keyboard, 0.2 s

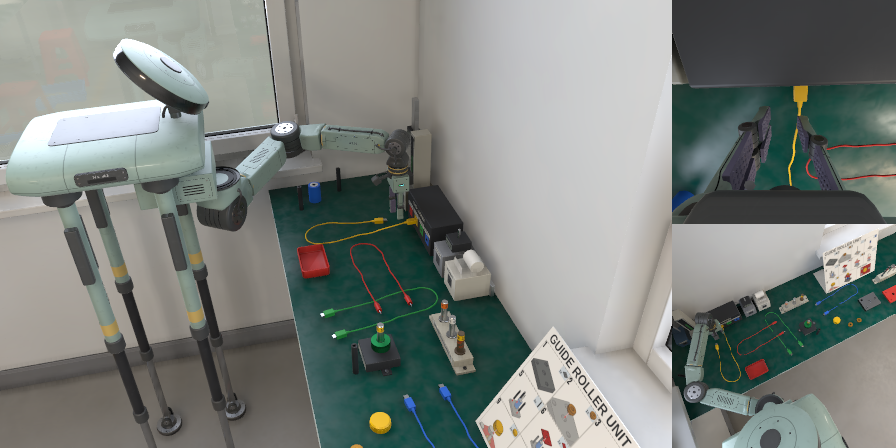R 142 1098 1681, 1 100 0, 16 0 -99, 34. Base. Camera 1175, -3 56 83, 100 6 0

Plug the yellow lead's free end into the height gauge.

> a37 f3 w25 e4
